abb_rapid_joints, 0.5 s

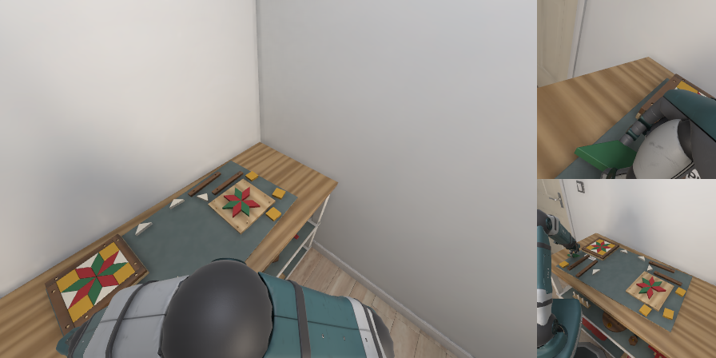R joints -93 35 101 3 30, -8 631 44, -31 11 -95, 34 94 0, 18, tips 16 23 124, 15 68 126, 7 44 68. Torso joints 546. Base. Camera 21 178 680, 71 4 -71, 6 -100 0
MoveAbsJ [-93.4,34.9,101.3,2.7,29.8], vmax, fine, tool0;
g_MoveTo 18.5;
Set_thumb [15.6,22.9,124.4];
Set_index [14.9,68.4,125.7];
Set_middle [6.6,44.2,68.1];
Set_torso [545.5];
Set_base [0.0,0.0,0.0];

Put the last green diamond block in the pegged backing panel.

MoveAbsJ [-83.1,30.3,101.3,9.7,29.0], vmax, fine, tool0;
g_MoveTo 3.0;
Set_thumb [16.2,28.8,123.4];
Set_index [15.1,63.1,124.9];
Set_middle [6.6,44.3,68.0];
